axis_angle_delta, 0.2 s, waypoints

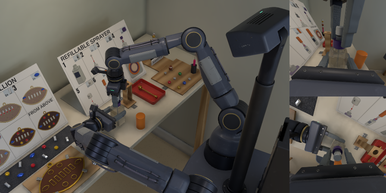R 548 -116 133, 0 0 -100, 29 -96 0, 43. L 546 -122 70, -22 -97 -14, -97 22 0, 49. Base. Camera -91 856 1214, 34 -66 -67, -89 -46 0

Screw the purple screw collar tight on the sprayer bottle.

right position: 0.0 0.0 -0.6; rotation: 0.00 0.01 1.00 4.0
left position: -0.1 0.0 0.0; rotation: 0.87 -0.44 -0.22 0.2; gripper: 4.0
base: 0.0 0.0 0.0
